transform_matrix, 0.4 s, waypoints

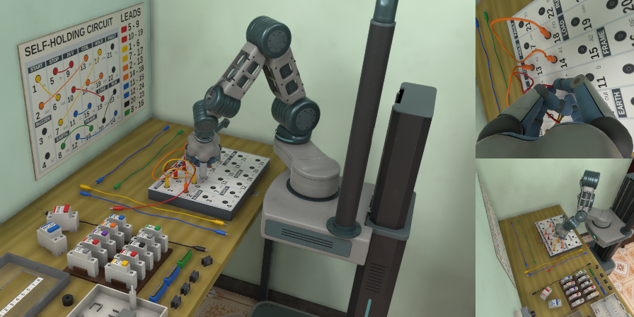R 438 -64 44, 21 -46 -86, -37 78 -51, 0, tips 0 28 121, 10 0 157, 0 42 158, -9 0 156. Base. Camera -161 1314 870, 29 -83 -47, -93 -36 6
matrix: -0.902 -0.374 0.214 0.438 -0.431 0.778 -0.457 -0.064 0.004 -0.505 -0.863 0.044; gripper: 0.000; thumb: 0.000 0.028 0.121; index: 0.010 0.000 0.157; middle: 0.000 0.042 0.158; ring: -0.009 0.000 0.156
base: 0.000 0.000 0.000

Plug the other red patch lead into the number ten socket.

matrix: -0.902 -0.391 0.181 0.438 -0.431 0.816 -0.386 -0.064 0.003 -0.426 -0.905 0.033; index: -0.003 0.000 0.150; ring: 0.003 0.000 0.150
